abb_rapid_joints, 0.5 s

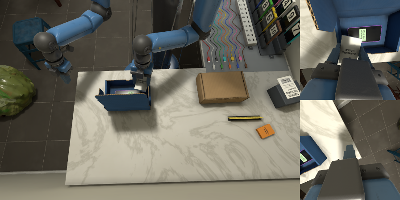R joints 1 9 107 4 -101 -14, 531 -205 126, 25 7 -97, 25 -97 0, 0. L joints -29 -15 129 -12 -103 43, 353 114 112, 26 8 -96, 30 -95 0, 57. Torso joints 727. Base. Camera 617 321 857, -26 -16 -95, -50 87 -1
T_ROB_R: MoveAbsJ [0.7,8.8,106.7,4.1,-100.9,-13.6], vmax, fine, tool0;
T_ROB_R: g_MoveTo 0.0;
T_ROB_L: MoveAbsJ [-29.4,-15.2,129.1,-11.9,-102.6,43.2], vmax, fine, tool0;
T_ROB_L: g_MoveTo 56.9;
Set_torso [727.2];
Set_base [0.0,0.0,0.0];

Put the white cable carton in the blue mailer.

T_ROB_R: MoveAbsJ [0.8,8.7,106.9,4.1,-101.0,-13.6], vmax, fine, tool0;
T_ROB_L: MoveAbsJ [-28.5,-4.6,119.6,-14.6,-106.7,55.4], vmax, fine, tool0;
T_ROB_L: g_MoveTo 53.6;
Set_base [0.0,-0.1,0.0];
